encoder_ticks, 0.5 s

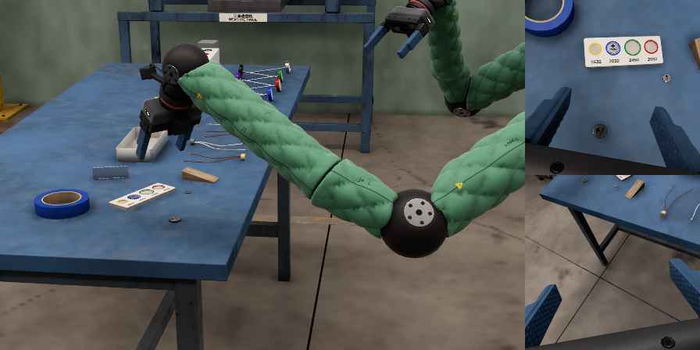R joints 42 42 -22 145 -115 88 27, 575 -123 260, 53 59 -61, 72 -70 -4, 110. L joints 55 36 -26 82 62 -92 160, 974 369 145, 38 -32 -86, -65 -76 -1, 81. Torso joints 594. Camera 411 1950 661, 21 -92 -33, -98 -22 -1
2525,2524,1795,3693,739,3047,2356,110,2678,2458,1747,2977,2749,1001,3873,81,594

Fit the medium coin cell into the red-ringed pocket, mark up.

2523,2525,1796,3695,739,3046,2356,110,2772,2352,1656,2774,2667,1003,3873,81,596
